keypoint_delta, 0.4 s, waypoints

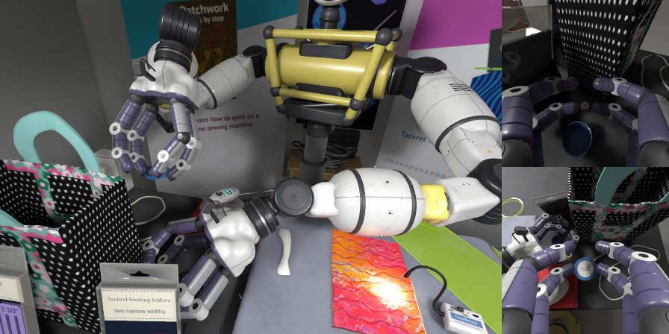R -219 285 504, -15 81 -57, -97 0 25, 44, tips 29 -35 235, 29 35 234, -29 37 235, -29 -38 235. L -194 460 334, -85 38 -36, -39 0 92, 28, tips 29 27 210, 29 -27 211, -29 -27 210, -29 27 210. Camera 499, 1 49 87, 100 -2 0

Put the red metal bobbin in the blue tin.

R500500500495500502504500499t500501499i500500500m500452479r500549479 L499507500499500503503500495t500500500i500500500m500500500r500500500
